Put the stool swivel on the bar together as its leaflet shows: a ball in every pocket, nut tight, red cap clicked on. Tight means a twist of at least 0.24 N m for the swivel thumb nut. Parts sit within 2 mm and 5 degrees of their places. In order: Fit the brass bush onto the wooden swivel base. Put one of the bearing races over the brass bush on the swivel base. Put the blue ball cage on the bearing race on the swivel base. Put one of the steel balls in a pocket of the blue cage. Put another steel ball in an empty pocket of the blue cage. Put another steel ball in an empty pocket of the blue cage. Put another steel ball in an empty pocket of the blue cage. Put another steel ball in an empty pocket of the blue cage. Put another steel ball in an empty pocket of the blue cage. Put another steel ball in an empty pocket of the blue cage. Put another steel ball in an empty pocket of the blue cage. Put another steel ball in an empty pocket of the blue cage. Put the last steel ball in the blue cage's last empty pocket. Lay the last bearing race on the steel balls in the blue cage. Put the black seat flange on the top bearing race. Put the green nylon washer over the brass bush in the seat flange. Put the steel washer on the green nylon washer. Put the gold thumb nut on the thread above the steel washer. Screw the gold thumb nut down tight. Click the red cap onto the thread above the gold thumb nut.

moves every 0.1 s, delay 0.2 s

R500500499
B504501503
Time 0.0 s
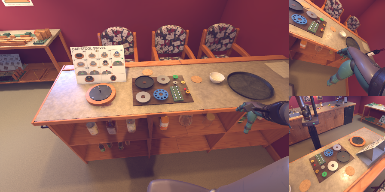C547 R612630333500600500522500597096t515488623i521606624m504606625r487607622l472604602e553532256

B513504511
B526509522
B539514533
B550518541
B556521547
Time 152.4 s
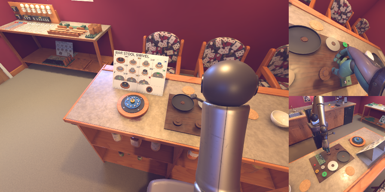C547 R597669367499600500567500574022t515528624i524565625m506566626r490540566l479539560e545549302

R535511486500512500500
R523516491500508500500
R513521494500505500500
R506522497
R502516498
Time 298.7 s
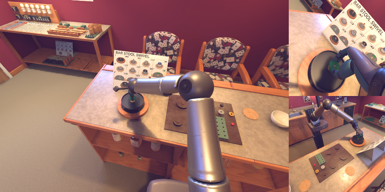C547 R481669406498600502486497599030t515523624i523567625m507570625r490543556l478542551e540570322

R501512498501500500500
R501516498502500500500
R501515498
R501510498
hold
hold
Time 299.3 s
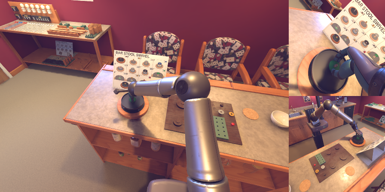C547 R481674405498600504486496599030t515523624i523567625m507570625r490543556l478542551e538571323

R501500498
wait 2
Rt500505499i500501500m499499499r500499502l500499501
Rt500496500i500509501m500506500r500499504l501498505
Rt500490500i501514500m500510500r501497507l501497506
Rt500487501m500510501r500498508l501498506
Ri500507500r500499505
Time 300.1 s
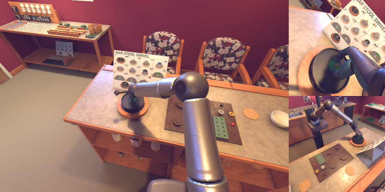C547 R481675405498600504486496599031t515524624i523569625m506571625r490542558l478541552e538572323

Rt500496500r500501503
Rr500500501l500500502
R501496499t500501500r500500501
R501485499
R502472499
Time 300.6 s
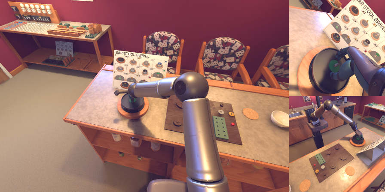C547 R481675405498600504486496599055t515512624i523582625m506581626r490540566l479539559e538572323

R506464498500501500500
R512465497500502500500
R521474496500504500500
R531484495500505500500
R544493493500508500500
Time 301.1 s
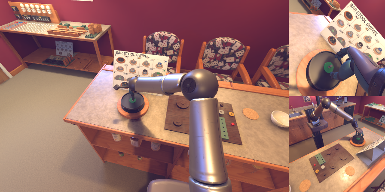C547 R484663405498600504487496599054t515513625i523582625m506581626r490540566l478539560e542567320

R556499492499510500500e516484485
R565502491499512500500
R568504491499512500500
R569504491499512500500
R569504491499512500500
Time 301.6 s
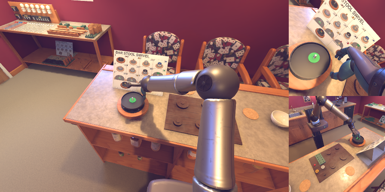C547 R505661402498600504501496600054t515513625i523582625m506581626r490540566l478539560e548559314

R569504491499513500500
R569504490500513500500
R569504490500513499500e514493490
R569504490499512499500e514494491
R569504491499512500500
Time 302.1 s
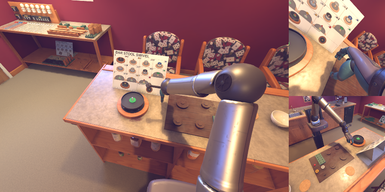C547 R535663399499600503520497598054t515513625i523582625m506581626r490540566l478539560e557555308

R569504491499513500500
R569504490500513500500
R569504490500513500500
R569504490499512500500
R569504491499512500500
